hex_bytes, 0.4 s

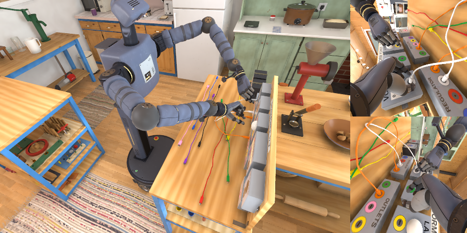R 292 659 622, 76 58 -31, 38 0 92, 12, tips 15 27 124, 15 66 125, 6 43 74, -10 40 66, -21 39 59. L 389 660 778, 72 61 -33, 41 0 91, 13, tips 15 -27 125, 15 -67 125, 6 -43 74, -10 -41 65, -22 -40 59. Base. Camera 1691, -5 70 71, 100 7 0

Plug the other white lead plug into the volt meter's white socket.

800800800800800800DF080080080080080080080080080080080080080080080083D7F97E77EA72F807DD880080080080080080080080080080080680D80C80780D800800800
